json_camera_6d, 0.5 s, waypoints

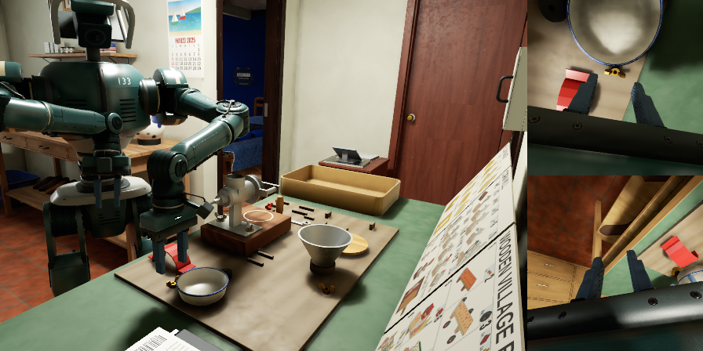R -403 72 909, 5 99 -9, 98 -3 22, 33. L -194 183 742, -3 96 27, -57 20 -80, 48. Base. Camera 450, 3 -96 -27
{"right": {"position": [-0.403, 0.072, 0.909], "rotation": [-0.213, 0.099, 0.972, 0.976, -0.032, 0.217], "gripper": 0.033}, "left": {"position": [-0.194, 0.183, 0.742], "rotation": [0.821, 0.177, -0.543, -0.570, 0.205, -0.796], "gripper": 0.048}, "base": [0.000, 0.000, 0.000]}

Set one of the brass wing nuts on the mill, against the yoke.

{"right": {"position": [-0.403, 0.072, 0.909], "rotation": [-0.214, 0.099, 0.972, 0.976, -0.030, 0.218], "gripper": 0.033}, "left": {"position": [-0.195, 0.221, 0.753], "rotation": [0.821, 0.179, -0.542, -0.570, 0.204, -0.796], "gripper": 0.048}, "base": [0.000, 0.000, 0.000]}
